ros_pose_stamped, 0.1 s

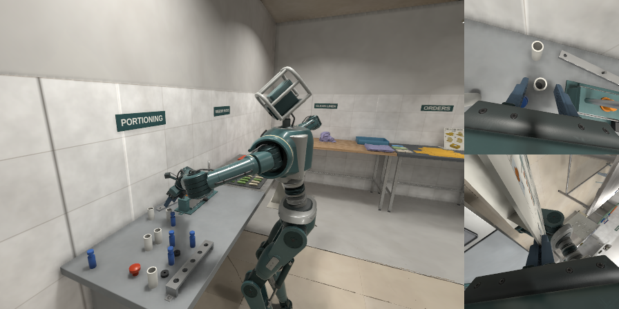R 108 -409 188, -40 61 -68, -87 -1 50, 2. L 556 242 110, 57 1 -82, 1 -100 0, 52. Base. Camera -145 1074 638, 38 -89 -25, -92 -39 1
right_pose: {position: {x: 0.1083, y: -0.4087, z: 0.1875}, orientation: {x: -0.590, y: 0.702, z: 0.396, w: 0.048}}
right_gripper: {position: 0.0025}
left_pose: {position: {x: 0.5556, y: 0.2416, z: 0.1097}, orientation: {x: -0.954, y: -0.006, z: -0.300, w: 0.003}}
left_gripper: {position: 0.0522}
base: {forward: 0.0000, left: 0.0000, turn_left: 0.000}

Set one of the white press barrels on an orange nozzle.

right_pose: {position: {x: 0.1081, y: -0.4087, z: 0.1878}, orientation: {x: -0.589, y: 0.702, z: 0.397, w: 0.047}}
right_gripper: {position: 0.0003}
left_pose: {position: {x: 0.5580, y: 0.2411, z: 0.0999}, orientation: {x: -0.953, y: -0.003, z: -0.301, w: 0.002}}
